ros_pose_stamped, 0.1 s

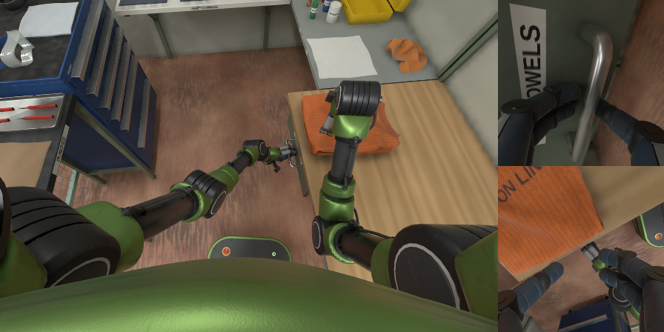R 518 -230 1003, 11 1 -99, -94 31 -10, 37, tips 0 -27 146, 12 27 147, -12 26 147. L 567 -172 684, 32 -88 -34, -12 32 -94, 9, tips 0 15 145, 12 -9 145, -12 -13 146. Base. Head 3 66. Camera 93 3 1590, 41 2 -91, 5 -100 0
right_pose: {position: {x: 0.5180, y: -0.2303, z: 1.0031}, orientation: {x: -0.586, y: 0.809, z: -0.030, w: 0.048}}
right_gripper: {position: 0.0369}
right_thumb: {thumb_x: 0.0000, thumb_y: -0.0274, thumb_z: 0.1456}
right_index: {index_x: 0.0115, index_y: 0.0267, index_z: 0.1467}
right_middle: {middle_x: -0.0115, middle_y: 0.0265, middle_z: 0.1468}
left_pose: {position: {x: 0.5674, y: -0.1719, z: 0.6844}, orientation: {x: -0.142, y: 0.807, z: -0.565, w: 0.097}}
left_gripper: {position: 0.0094}
left_thumb: {thumb_x: 0.0000, thumb_y: 0.0153, thumb_z: 0.1452}
left_index: {index_x: 0.0115, index_y: -0.0094, index_z: 0.1446}
left_middle: {middle_x: -0.0115, middle_y: -0.0129, middle_z: 0.1464}
base: {forward: 0.0000, left: 0.0000, turn_left: 0.000}
head: {pan: 0.051, tilt: 1.151}

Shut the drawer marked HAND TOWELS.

right_pose: {position: {x: 0.5182, y: -0.2304, z: 1.0029}, orientation: {x: -0.586, y: 0.809, z: -0.030, w: 0.047}}
right_gripper: {position: 0.0370}
right_thumb: {thumb_x: 0.0000, thumb_y: -0.0273, thumb_z: 0.1454}
right_index: {index_x: 0.0115, index_y: 0.0268, index_z: 0.1466}
right_middle: {middle_x: -0.0115, middle_y: 0.0268, middle_z: 0.1467}
left_pose: {position: {x: 0.5673, y: -0.1703, z: 0.6843}, orientation: {x: -0.142, y: 0.806, z: -0.566, w: 0.097}}
left_gripper: {position: 0.0224}
left_thumb: {thumb_x: 0.0000, thumb_y: 0.0202, thumb_z: 0.1454}
left_index: {index_x: 0.0115, index_y: -0.0218, index_z: 0.1472}
left_middle: {middle_x: -0.0115, middle_y: -0.0179, middle_z: 0.1464}
base: {forward: 0.0000, left: -0.0001, turn_left: -0.001}
head: {pan: 0.048, tilt: 1.150}
